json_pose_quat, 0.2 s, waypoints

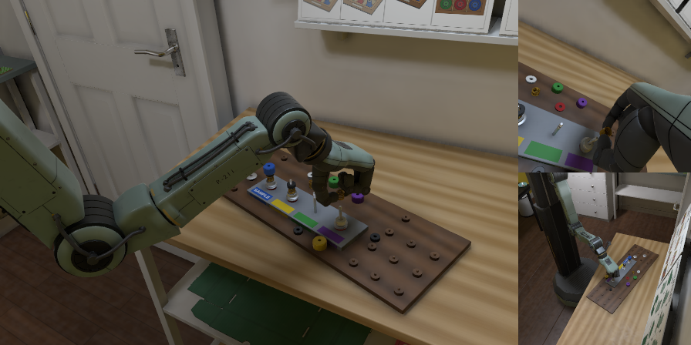R 637 -111 900, 0 0 -100, 99 -12 0, 3, tips 22 39 128, 24 70 131, 8 53 78, -13 50 70. Base. Camera 142 -632 1473, 43 70 -57, 80 -58 -12
{"arm": {"position": [0.637, -0.111, 0.900], "rotation": [0.000, 0.747, 0.664, -0.002], "gripper": 0.003, "thumb": [0.022, 0.039, 0.128], "index": [0.024, 0.070, 0.131], "middle": [0.008, 0.053, 0.078], "ring": [-0.013, 0.050, 0.070]}, "base": [0.000, 0.000, 0.000]}

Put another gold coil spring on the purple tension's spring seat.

{"arm": {"position": [0.636, -0.111, 0.891], "gripper": 0.000, "thumb": [0.022, 0.043, 0.127], "index": [0.025, 0.066, 0.129], "ring": [-0.013, 0.050, 0.069]}}
